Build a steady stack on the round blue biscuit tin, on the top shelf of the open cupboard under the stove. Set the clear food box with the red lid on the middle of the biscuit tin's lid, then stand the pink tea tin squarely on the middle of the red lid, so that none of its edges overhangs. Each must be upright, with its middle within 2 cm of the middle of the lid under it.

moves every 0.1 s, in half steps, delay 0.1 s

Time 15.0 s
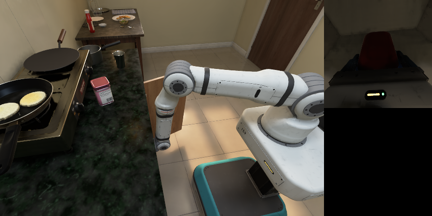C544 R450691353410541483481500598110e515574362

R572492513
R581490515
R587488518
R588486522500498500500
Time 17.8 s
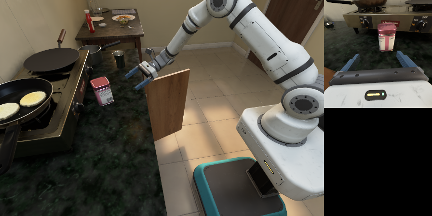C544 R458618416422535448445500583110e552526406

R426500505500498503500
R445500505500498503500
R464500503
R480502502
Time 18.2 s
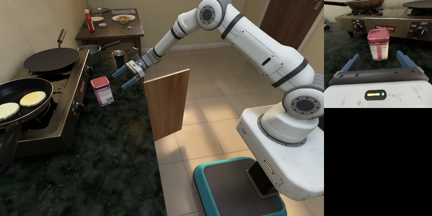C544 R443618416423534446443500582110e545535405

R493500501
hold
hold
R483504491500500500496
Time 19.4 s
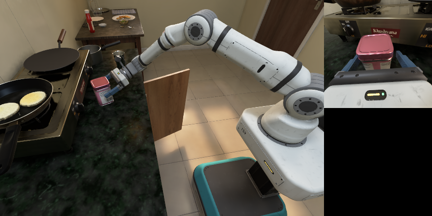C544 R424623406422534448445500583106e535546398

R488504492
R494502497
hold
hold
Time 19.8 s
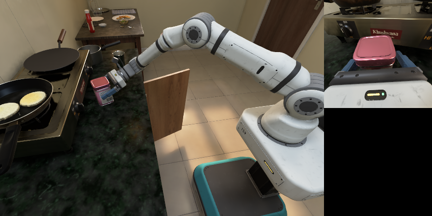C544 R422624404422534448445500583106e533548397

hold
R500500500500502500460
R500500500500502500460
R500498500500500500460
R500498500500500500460
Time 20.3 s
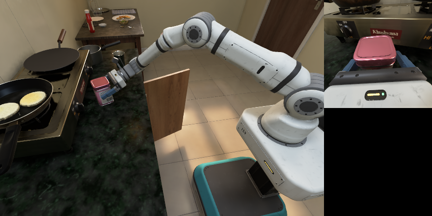C544 R422624404421534449446500584098e533547397

R500500500500500500460
R500500500500500500460
R500500500500500500460
R501500501500500500490
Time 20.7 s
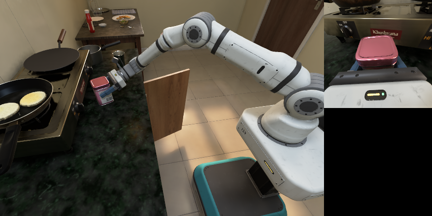C544 R422624404421534449445500584073e533547397

R504498499500500500490
R519486494500502500490
R536474489500504500500
R557474483500510500500
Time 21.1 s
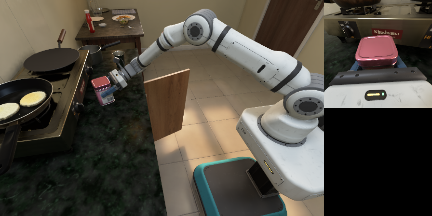C544 R424622403421535450446500584073e534545396

R576486477499514501500
R583496473500516500500
R582498474500516500500
R578500475500516500500
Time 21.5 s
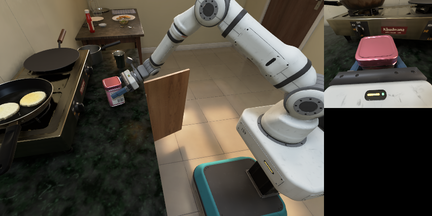C544 R440620398416534459456500590073e541529393

R573502476500516500500
R559508481500512500500
R540514488500506500500
R522516494
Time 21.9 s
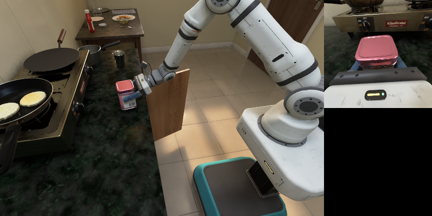C544 R455621394412534468466500594073e546519390

R512512495
R506506497
hold
hold
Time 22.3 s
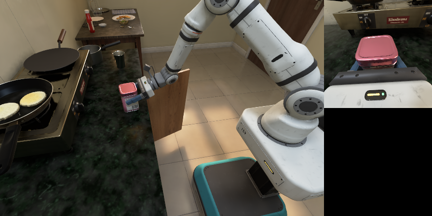C544 R457624394412534468466500594073e546520391

R500500500500500500515
hold
hold
hold
hold
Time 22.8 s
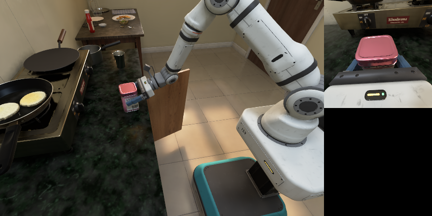C544 R457624394412534468466500594088e546520391

hold
R501502501498500504500
R503504500495500513500
R504506502493500520500
R507508502490500525500
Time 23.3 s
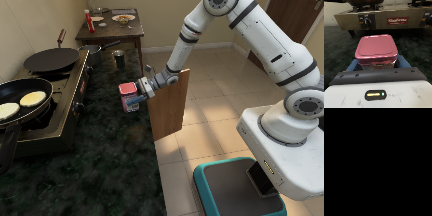C544 R457624394410530468466500594088e545522392

R508506503490500528500
R508506503490500528500
R508506503492500524500
R506504503493500520500
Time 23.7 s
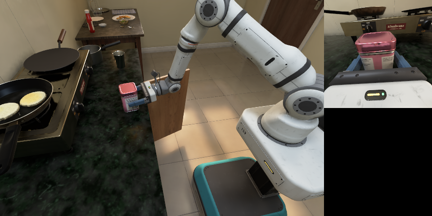C544 R459626394406510466466500594088e541531397

R503502500495500513500
R501502499
hold
hold
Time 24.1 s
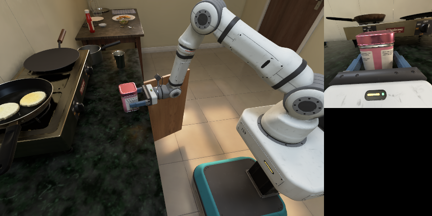C544 R459626394406500466466500594088e539537399

R500500500500500500460
R500500500500500500460
R500500500500500500460
R500500500500500500460
R500498500500500500460
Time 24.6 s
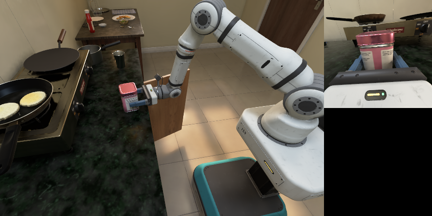C544 R459626394406500466466500594075e539537399

R500498500500500500490
R508488500500500500490
R525470501500500500490
R550462498
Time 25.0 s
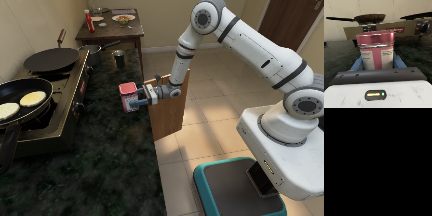C544 R460626394406501466466500594073e540536399

R577470492500502500500
R593482486500504500500
R600488482500506500500
R602494478
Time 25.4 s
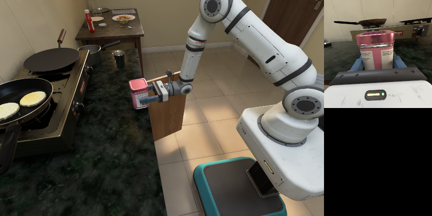C544 R475620393405501468468500595073e547527401

R600504476501504499500
R588524471501504499500
R570550464500504500500
R547574460500506500500
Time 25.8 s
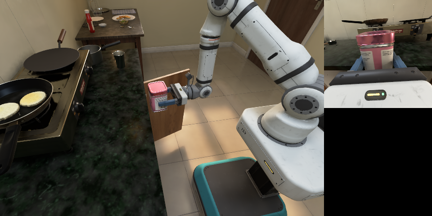C544 R496621388404503472472500596073e553526406

R525588459
R510592458500504497500
R505594458500504497500
R505594458500504500500
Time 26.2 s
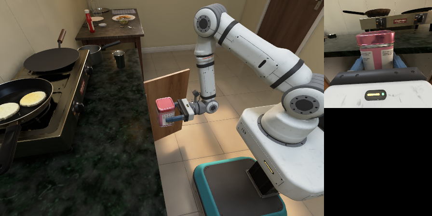C544 R503639380403504475475500597073e543546410

R503596459500504500500
R495592459500504497500
R481586455500504500500
R460568456500504503500
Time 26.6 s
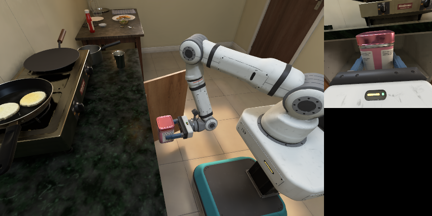C544 R503660371403504478478500598073e532570404

R434544457500504503500
R422522465500502503500
R426506473498502504500
R441498483
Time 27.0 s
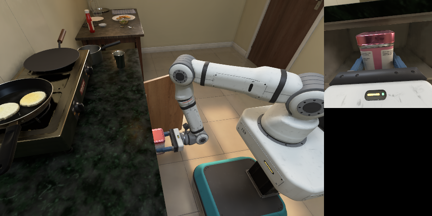C544 R491671361402502480480500598073e521581385

R457494488
R473494495500500503500
R487496498
R497498500
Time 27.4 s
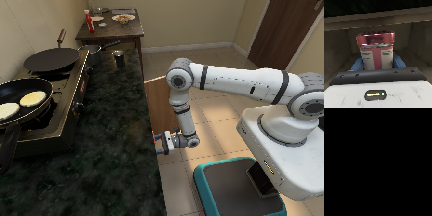C544 R481671358402500481481500598073e519579377

hold
hold
hold
R473498495
R442498490
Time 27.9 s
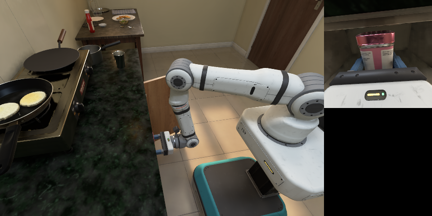C544 R480671358402500481481500598073e518580377

R419498485
R412498483
R412498483
R416498485
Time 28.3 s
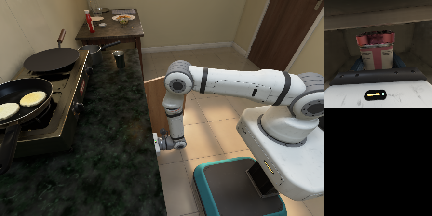C544 R462671355402500481481500598073e516578369

R423498487
R431500487
R445506490
R461512493
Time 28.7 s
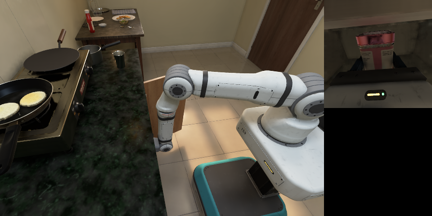C544 R446672352402500481481500598073e515578363

R479514498
R494512500
hold
hold
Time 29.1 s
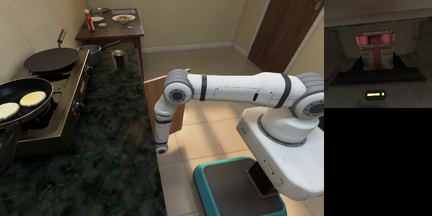C544 R442674351402500481481500598073e515582361

hold
R501500501499500499537
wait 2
R501500499
hold
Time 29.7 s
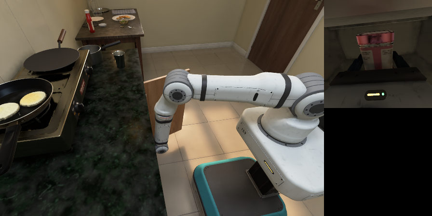C544 R442674351402500481481500598088e515582362

R500500500
hold
hold
R513500502
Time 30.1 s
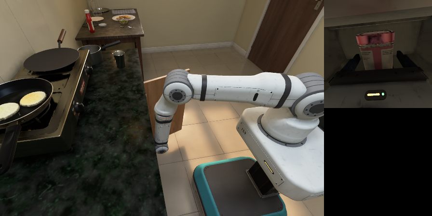C544 R442675351402500481481500598110e515582361

R538498506
R560498510
R572498513
R579498515
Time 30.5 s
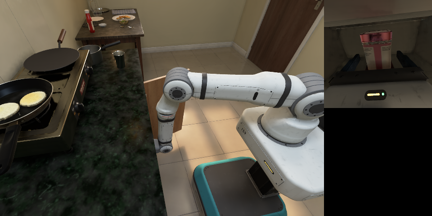C544 R450674352402500481481500598110e515581363

R584498515501500499500
R591498517502500496500
R598498519502500493500
R597498517500500492500
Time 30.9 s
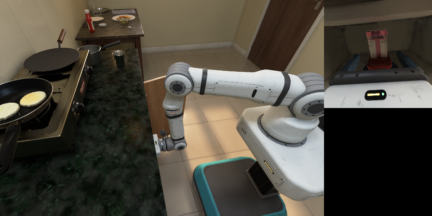C544 R468674356402502481481500598110e517579370

R588500517500500492500
R573500515502500493500
R556500511502500496500
R534500504500500497500
